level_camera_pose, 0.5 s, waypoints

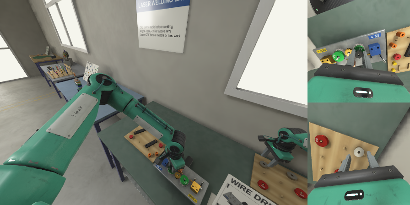R 648 625 350, -1 100 0, 22 0 98, 51. L 95 599 297, 0 100 -1, -36 1 93, 22. Base. Camera 689, 0 55 84, 100 0 0
R662656337499600500522500598051 L524650324500600499464501593022 B500500500

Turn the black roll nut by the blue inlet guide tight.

L524650324501600500562500579013
